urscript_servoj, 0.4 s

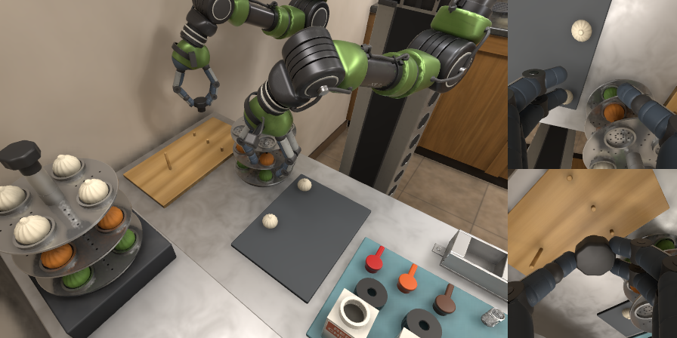R joints -1 5 109 -11 -75 -155, 557 -216 166, 4 10 -99, -93 38 0, 27, tips 0 -22 144, 12 23 146, -12 23 146. L joints -8 17 94 34 -88 126, 583 89 165, -1 0 -100, 38 -92 0, 46, tips 0 32 145, 12 -31 147, -12 -31 147. Torso joints 762. Base. Camera 876 417 575, -44 -57 -70, -77 64 -3
servoj([-0.0239, 0.0904, 1.9014, -0.1910, -1.3089, -2.7066]) # right
rq_move(200) # right
set_thumb([0.000, -0.022, 0.144]) # right
set_index([0.012, 0.023, 0.146]) # right
set_middle([-0.012, 0.023, 0.146]) # right
servoj([-0.1364, 0.2955, 1.6319, 0.5922, -1.5376, 2.2000]) # left
rq_move(161) # left
set_thumb([0.000, 0.032, 0.145]) # left
set_index([0.012, -0.031, 0.147]) # left
set_middle([-0.012, -0.031, 0.147]) # left
set_torso([0.762])
set_base([0.000, 0.000, 0.0000])

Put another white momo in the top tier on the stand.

servoj([-0.0237, 0.0900, 1.9023, -0.1906, -1.3094, -2.7069]) # right
rq_move(230) # right
set_thumb([0.000, -0.003, 0.137]) # right
set_index([0.012, 0.005, 0.140]) # right
set_middle([-0.012, 0.007, 0.141]) # right
servoj([-0.0692, 0.3166, 1.3360, 0.6359, -1.3492, 1.9748]) # left
set_index([0.012, -0.031, 0.146]) # left
set_base([0.000, 0.000, 0.0001])
